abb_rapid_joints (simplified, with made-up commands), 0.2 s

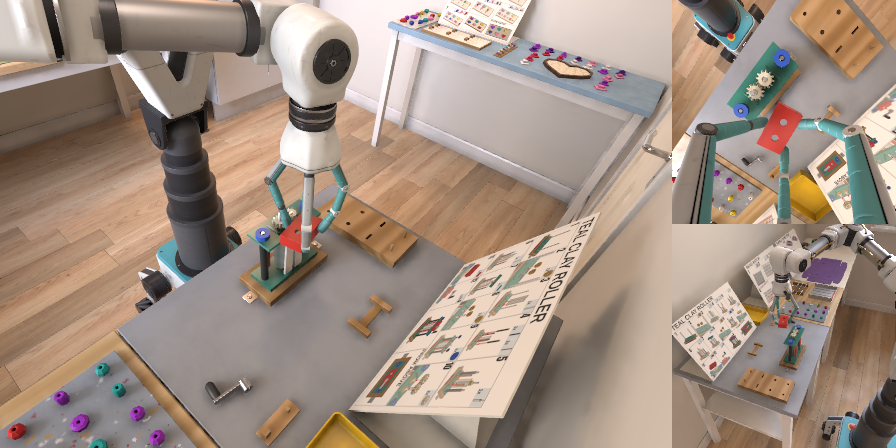R joints 118 38 -106 114 107 -82 61, 546 -112 187, 1 0 -100, 98 19 1, 48, tips 0 -34 199, 23 14 199, -25 15 199. Torso joints 307. Base. Camera 835 -450 637, -41 60 -69, 76 64 10
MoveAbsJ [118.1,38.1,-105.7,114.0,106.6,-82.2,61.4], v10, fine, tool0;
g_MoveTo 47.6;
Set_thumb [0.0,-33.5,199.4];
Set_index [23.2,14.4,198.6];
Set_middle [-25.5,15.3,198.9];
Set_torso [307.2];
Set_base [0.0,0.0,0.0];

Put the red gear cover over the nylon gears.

MoveAbsJ [121.8,38.3,-103.8,121.2,110.5,-82.8,76.2], v300, fine, tool0;
g_MoveTo 32.1;
Set_thumb [0.0,-23.0,196.9];
Set_index [24.2,8.4,198.6];
Set_middle [-21.4,7.5,197.0];
Set_base [-0.1,-0.1,0.0];
